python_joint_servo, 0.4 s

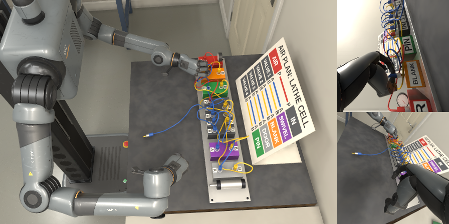R joints -10 49 11 98 -97 75 117, 438 -345 121, 0 1 -100, 57 82 1, 39, tips 17 8 115, 27 84 117, 6 44 75, -13 40 66. L joints -1 24 -19 90 -136 -2 98, 612 155 83, 87 30 -38, -43 85 -31, 1, tips 16 -33 108, 25 -55 111, 6 -46 63, -14 -43 56. Torso joints 722. Base. Camera 453 -737 1137, -2 54 -84, 100 -3 -5
right.servo_j([-0.180, 0.852, 0.195, 1.709, -1.700, 1.313, 2.048])
right.gripper.move(0.039)
right.move_thumb(0.017, 0.008, 0.115)
right.move_index(0.027, 0.084, 0.117)
right.move_middle(0.006, 0.044, 0.075)
right.move_ring(-0.013, 0.040, 0.066)
left.servo_j([-0.015, 0.427, -0.327, 1.563, -2.367, -0.037, 1.703])
left.gripper.move(0.001)
left.move_thumb(0.016, -0.033, 0.108)
left.move_index(0.025, -0.055, 0.111)
left.move_middle(0.006, -0.046, 0.063)
left.move_ring(-0.014, -0.043, 0.056)
torso.move(0.722)
base.move(0.000, 0.000, 0.000)

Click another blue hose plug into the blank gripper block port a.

right.servo_j([-0.178, 0.852, 0.194, 1.708, -1.700, 1.313, 2.049])
right.gripper.move(0.040)
left.servo_j([-0.011, 0.430, -0.334, 1.553, -2.366, -0.043, 1.706])
left.gripper.move(0.000)
left.move_thumb(0.020, -0.052, 0.098)
left.move_index(0.024, -0.037, 0.097)
